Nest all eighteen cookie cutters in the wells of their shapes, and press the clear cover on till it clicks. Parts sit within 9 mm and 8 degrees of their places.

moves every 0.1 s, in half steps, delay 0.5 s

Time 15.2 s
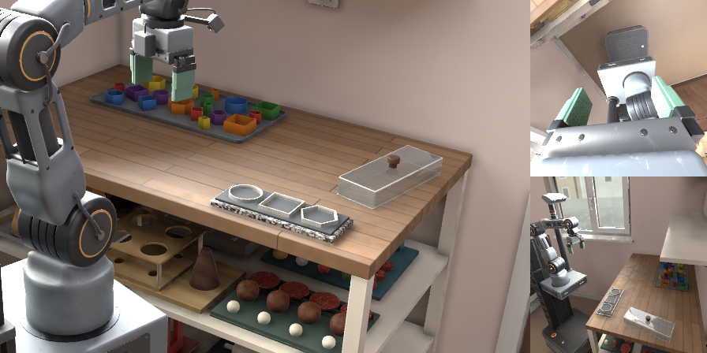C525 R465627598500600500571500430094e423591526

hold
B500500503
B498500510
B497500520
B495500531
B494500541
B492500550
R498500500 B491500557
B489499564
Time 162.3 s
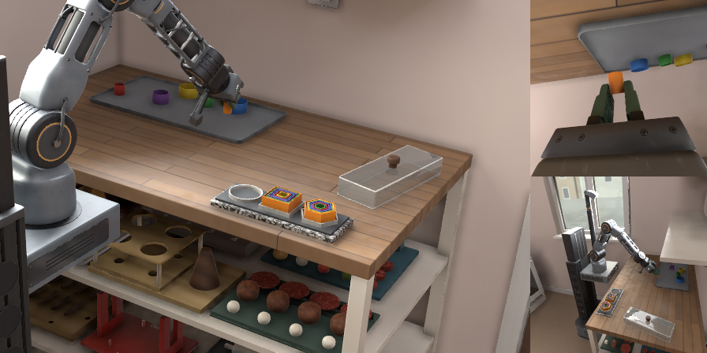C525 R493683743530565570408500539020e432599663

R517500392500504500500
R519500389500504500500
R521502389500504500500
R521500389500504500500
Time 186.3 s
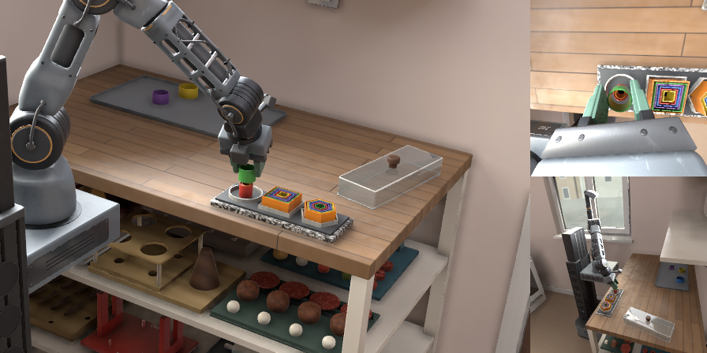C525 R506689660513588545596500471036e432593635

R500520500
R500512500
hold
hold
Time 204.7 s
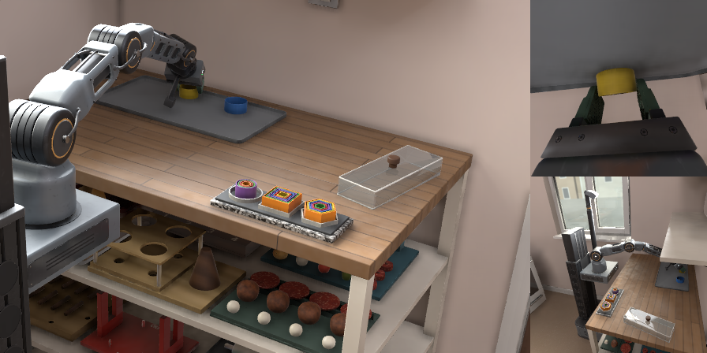C525 R464701817512569571401500516053e429644705

R520460430500504500500
R523470411500504500500
R527478400498504500500
R530490393498504500500
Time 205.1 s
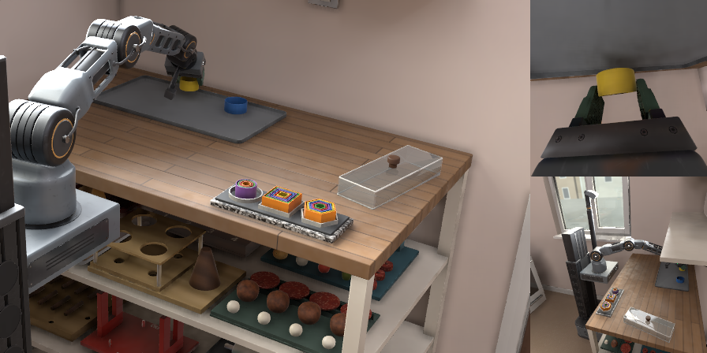C525 R464694816512569571401500516053e429640703

R530498393498504500500
R530502393498506500500
R530502393
R530502393498504500500
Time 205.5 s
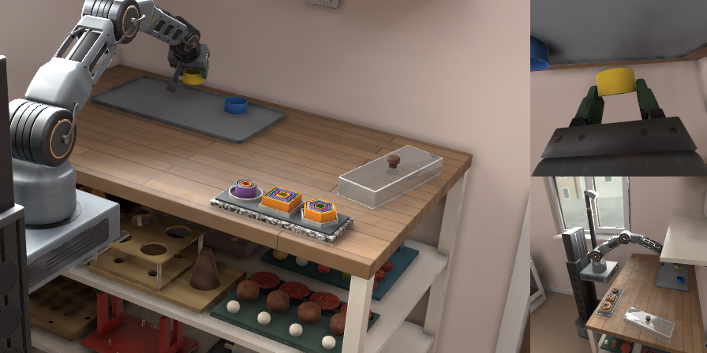C525 R468685802513569571402500518053e429622694

R530502393498504500500
R530502393498504500500
R528502394498504500500
R528502394500506500500
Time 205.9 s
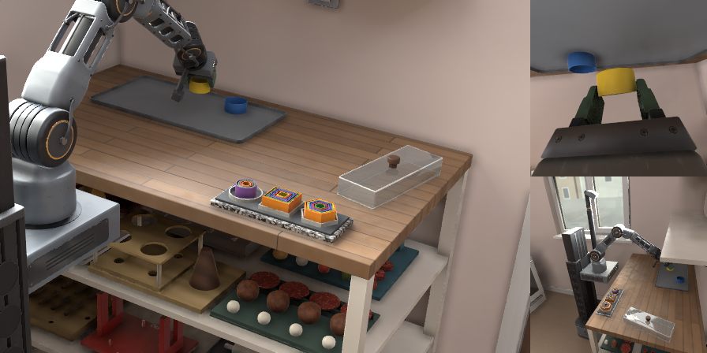C525 R474684780515569571402500522053e429608680

R528502396
R530502395498504500500
R530502395498504500500
R528500396500504500500
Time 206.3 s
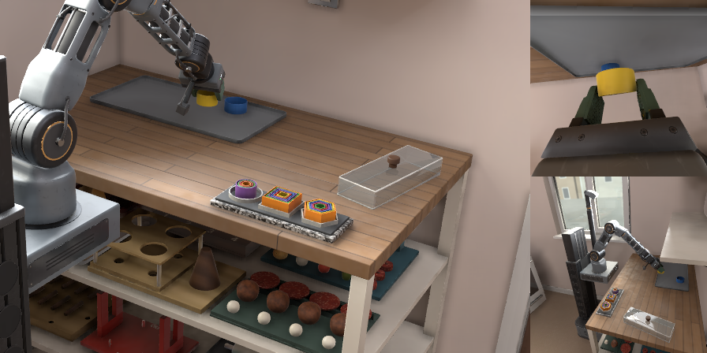C525 R480684757517569570403500524053e429600668

R529500397500504500500
R531500397498504500500
R530500395498504500500
R530500395500506500500
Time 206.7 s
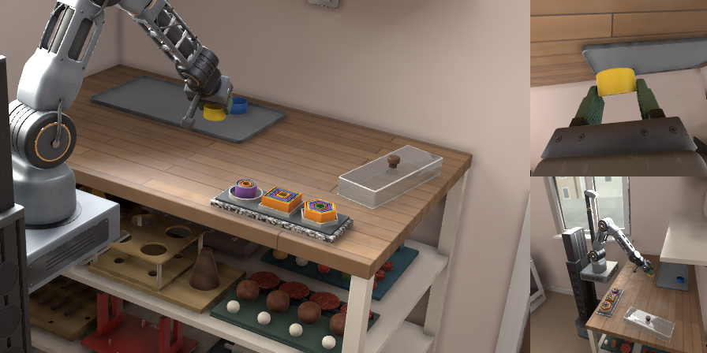C525 R486684735520569569404500528053e428595656

R530500395
R531500397500504502500
R531500397500504502500
R530500395498504500500
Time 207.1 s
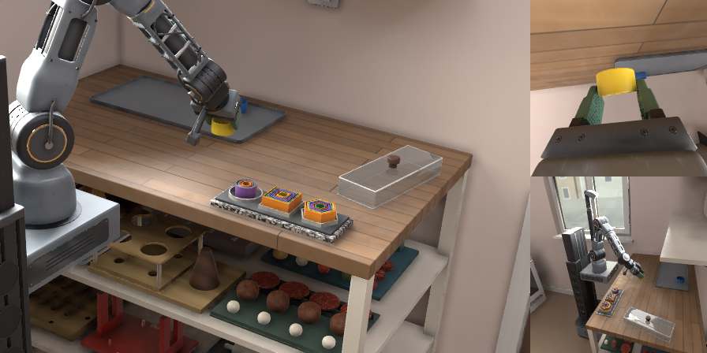C525 R492684712522569568405500531053e426592647

R531502397498504500500
R527506410500504500500
R525510425500504500500
R517516447
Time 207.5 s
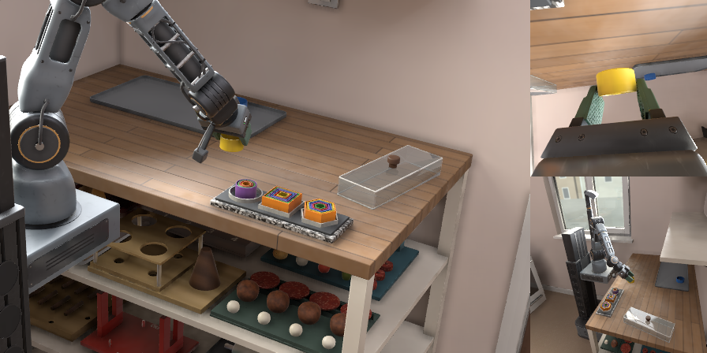C525 R498684690525569568406500534053e426591640

R511516467
R507512484
R503506493
hold
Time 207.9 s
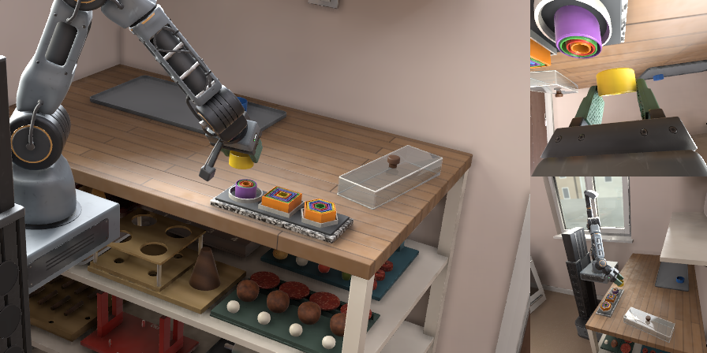C525 R503684668527569567407500537053e428591634

R500500500500502500500
hold
hold
hold
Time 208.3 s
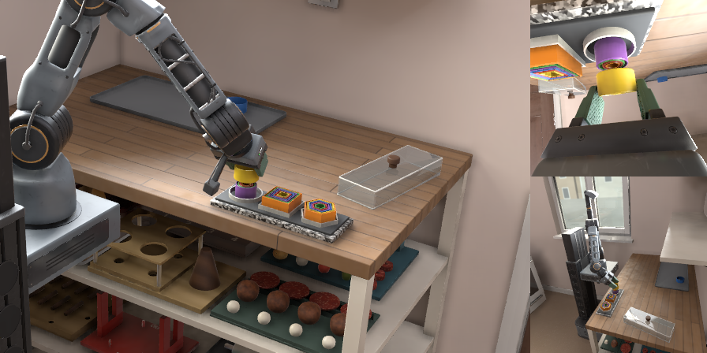C525 R506687660527570566407500538053e432593632

R500506500
R500514498
R500522498
R500528498
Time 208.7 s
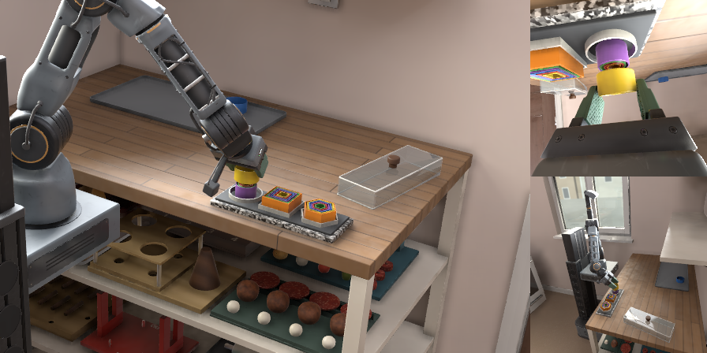C525 R506687660528570566408500539053e432593632

R500532500
R500532500
R500522500
R500510500
hold
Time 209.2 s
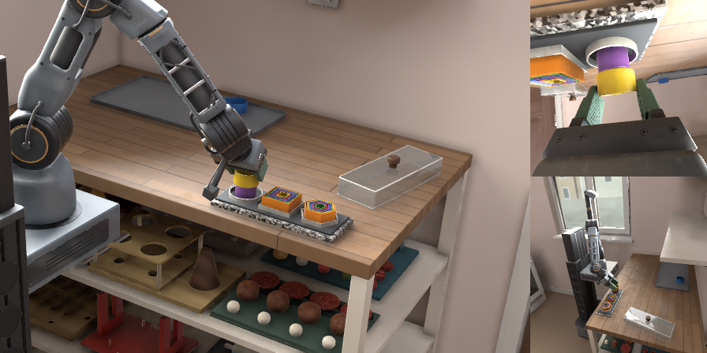C525 R506690660528570566408500539053e434593631

hold
hold
R500500500500498500510
R500500500500498500508
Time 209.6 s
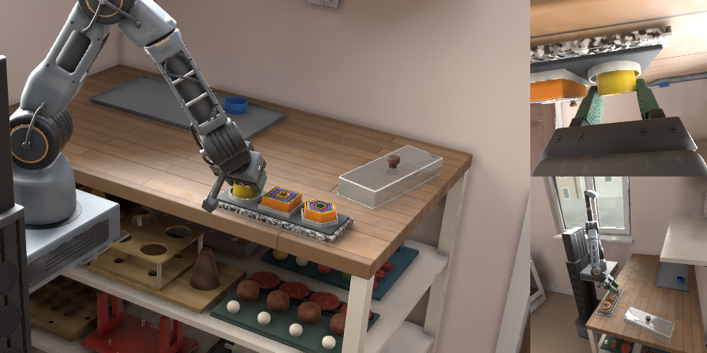C525 R506696660528570566408500539053e439596631

hold
hold
hold
hold
R500488500
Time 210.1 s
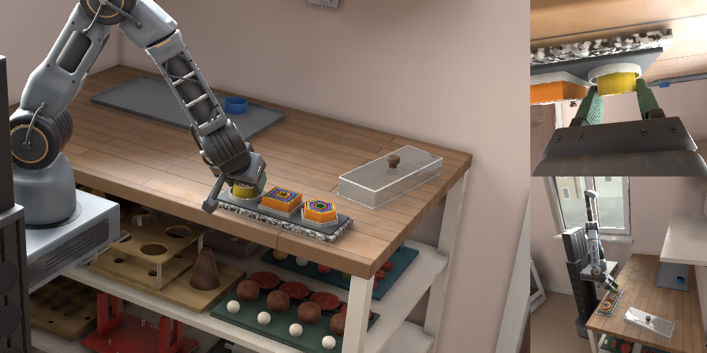C525 R506696660528570566408500538053e439596631

R500468500
R499460506500500500508
R500466518
R498480537
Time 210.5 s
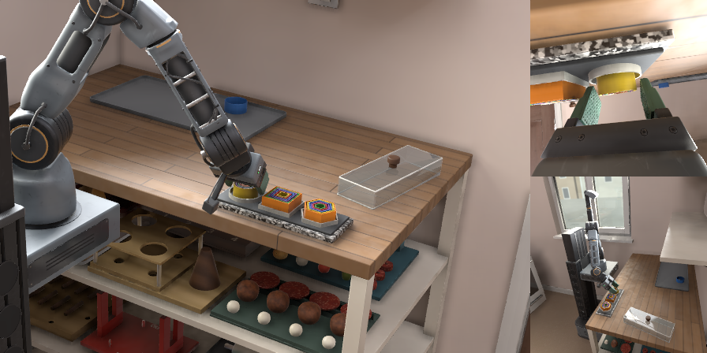C525 R506696660527570566407500538063e439596631

R496492558498500500500
R493498579
R492500596496498501500
R492502602
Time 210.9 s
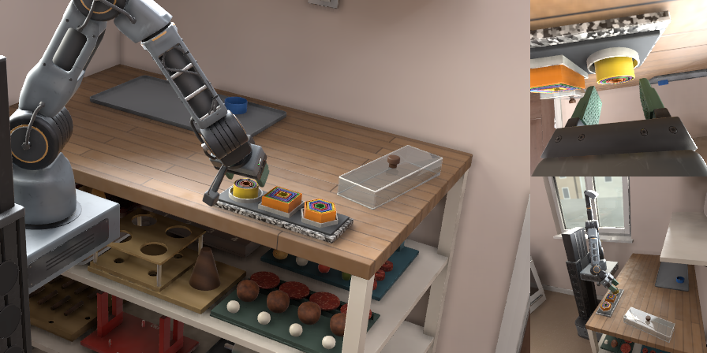C525 R506691660527570566407500538061e435594631

R493500606498498500500
R492500604498498502500
R494500604496498501500
R494502606
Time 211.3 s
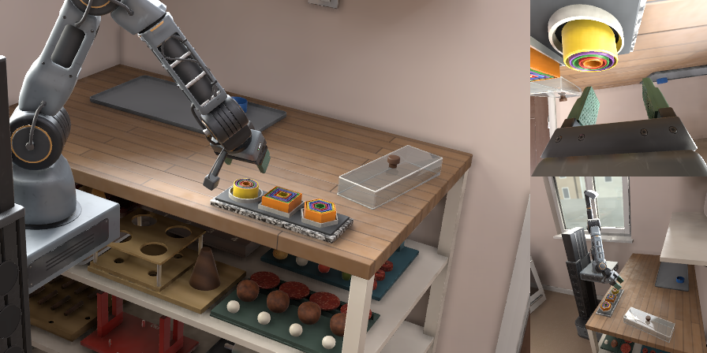C525 R505688672527570566407500538069e433593636

R493500606498498500500
R492500604498498500500
R494500604498498500500
R494500606498498500500
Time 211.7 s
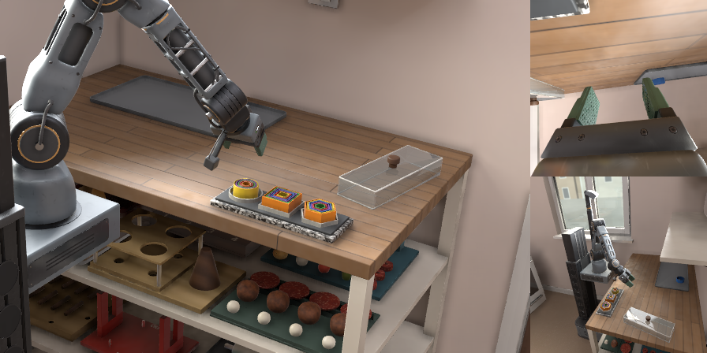C525 R504688694525572565407500536069e433594643

R493500606498498500500
R493500606498498500500
R493500606498498500500
R494500606498498500500
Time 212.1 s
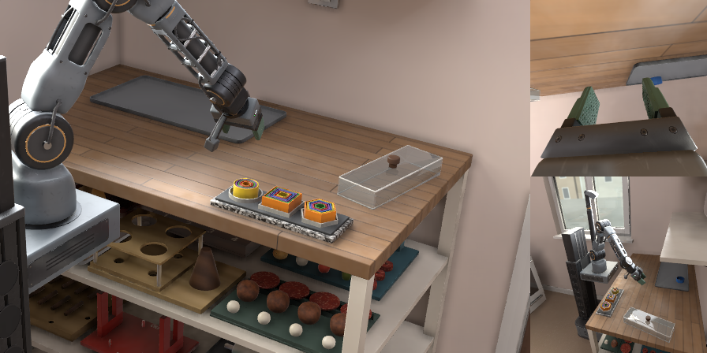C525 R502689717524574563406500535069e435596653

R494500606498500500500
R494500606498500500500
R494500606498498500500
R494500606498498500500
